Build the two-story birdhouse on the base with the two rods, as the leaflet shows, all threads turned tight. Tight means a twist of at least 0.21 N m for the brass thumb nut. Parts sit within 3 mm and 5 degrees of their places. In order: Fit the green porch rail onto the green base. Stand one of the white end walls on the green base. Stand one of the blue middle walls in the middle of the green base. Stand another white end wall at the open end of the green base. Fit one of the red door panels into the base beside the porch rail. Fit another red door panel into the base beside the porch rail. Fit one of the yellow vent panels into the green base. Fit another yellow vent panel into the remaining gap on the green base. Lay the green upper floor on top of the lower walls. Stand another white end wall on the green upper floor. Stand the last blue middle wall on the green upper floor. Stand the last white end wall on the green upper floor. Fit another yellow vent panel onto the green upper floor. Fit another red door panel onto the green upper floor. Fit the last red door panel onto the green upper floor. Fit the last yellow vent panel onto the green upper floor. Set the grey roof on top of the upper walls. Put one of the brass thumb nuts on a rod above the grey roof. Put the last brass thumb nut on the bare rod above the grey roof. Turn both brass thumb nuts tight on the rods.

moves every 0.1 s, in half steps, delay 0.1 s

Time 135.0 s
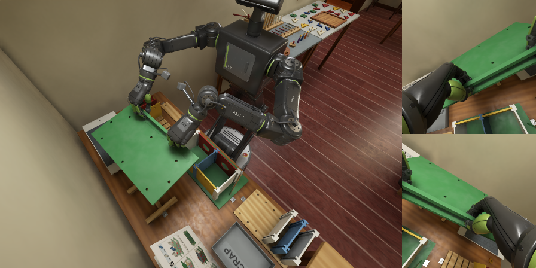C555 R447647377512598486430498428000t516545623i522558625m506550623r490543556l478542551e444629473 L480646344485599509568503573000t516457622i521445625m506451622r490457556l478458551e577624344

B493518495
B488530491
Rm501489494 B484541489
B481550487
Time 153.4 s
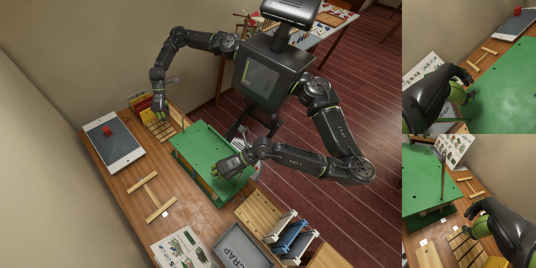C555 R458689411525597495480501402019t516529624i524564625m506564625r490540566l479539559e474630508 L525678325488599510593508537018t515469623i524436625m506437625r490460566l479461559e629633311

R443502558498448517500t501510497i500494499m500495498r500500499l500500499 L525498407493528498500t502486496i499508498m500507498l501500497
R442508563496446516500t500499501i500501501m500500501r500500501l500500501 L541504419493530498500t500506501i500498500m500497501r500500501l500500501
R441512567496444516500t501508498i499496499m500496499r500500499l500501499 L558510429493532498500t499511503l500500502
R441516565496442516500t499493502i500502501m500503502r500500501l500500501 L575518441493534498500i501495502
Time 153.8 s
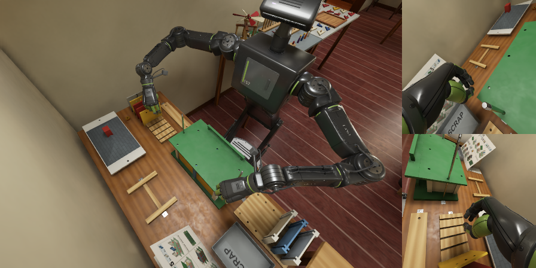C555 R444690424514599502517499401008t516537622i523560625m506560624r490540565l479539559e473631508 L530678304492599508599506516004t516460621i523441624m506441623r490460564l479461557e634630311

R444518560493442514500t499494502m500503501 L588524450492534500500
R455518547494450510500 L596530456492538500500
R466516536496460507500 L599532459492542500500e539498515
R481514522499476504500 L600534463490546501500e530494511
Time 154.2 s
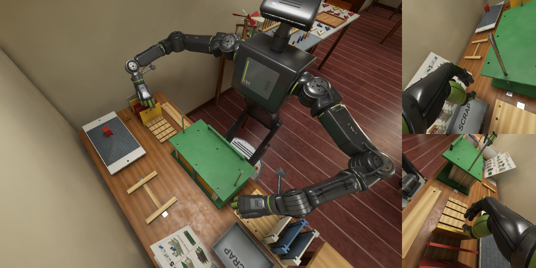C555 R432695437505600500555498416015t515532624i523562625m506562625r490540566l479539559e471635502 L548684292495600504599506490020t515471624i524436626m506436625r490460566l479461559e644631314

R492510510501488502500 L601532467488548501500e525498510
R497504505 L605528474488550501500
R501500502501498502500 L609522484488552501500
L610516492488550503500
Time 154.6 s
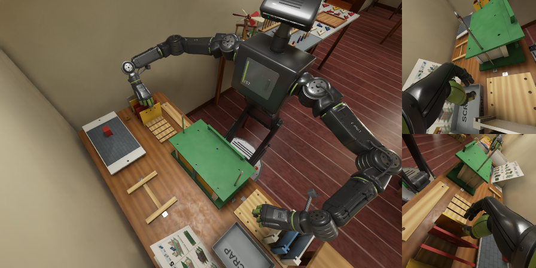C555 R429697440503600500565498424016t515531625i523562625m506563625r490540566l479539560e469637498 L570691284495600498590504456020t515471624i524436626m506436625r490460566l479461559e651630317

L605512497489544505500
L585510500493534504500
L563510502494526502500
L536508503496516501500
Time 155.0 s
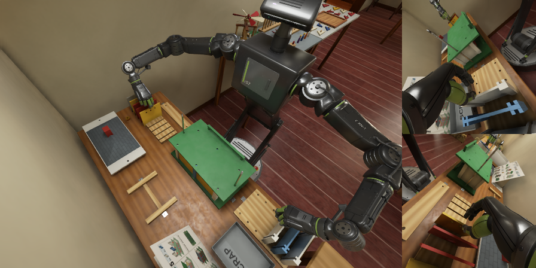C555 R429697440502600500565498424016t515531625i523562625m506563625r490540566l479539560e469637498 L590694283491599494573502432020t515471624i524436626m506436625r490460566l479461559e658628321

L519506501498508501500
L509502502
L504500501
hold
